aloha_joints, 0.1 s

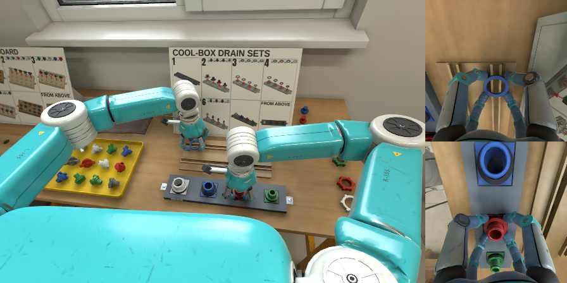R joints 75 51 -74 131 -102 87 -36, 329 -151 29, 2 1 -100, 65 -76 0, 37, tips 0 -26 123, 25 0 123, 0 24 123, -26 0 123. L joints 87 18 -76 68 -95 84 108, 506 2 20, 0 0 -100, 76 65 0, 43, tips 0 28 123, 28 0 123, 0 -28 123, -27 0 123. Torso joints 331. Base. Camera 33 -142 630, 62 11 -78, 8 -99 -8
[1.523, 0.307, -1.326, 1.185, -1.660, 1.475, 1.880, 0.34, 0.000, 0.028, 0.123, 0.028, 0.000, 0.123, 0.000, -0.028, 0.123, -0.027, 0.000, 0.123, 1.304, 0.893, -1.289, 2.290, -1.774, 1.513, -0.624, 0.29, 0.000, -0.026, 0.123, 0.025, 0.000, 0.123, 0.000, 0.024, 0.123, -0.026, 0.000, 0.123, 0.331, 0.000, 0.000, 0.000]

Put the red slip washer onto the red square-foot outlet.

[1.522, 0.306, -1.326, 1.184, -1.661, 1.474, 1.882, 0.31, 0.000, 0.025, 0.123, 0.025, 0.000, 0.122, 0.000, -0.024, 0.122, -0.023, 0.000, 0.122, 1.311, 0.898, -1.282, 2.294, -1.761, 1.517, -0.624, 0.35, 0.000, -0.031, 0.123, 0.028, 0.000, 0.123, 0.000, 0.028, 0.123, -0.029, 0.000, 0.123, 0.331, 0.000, 0.000, 0.000]
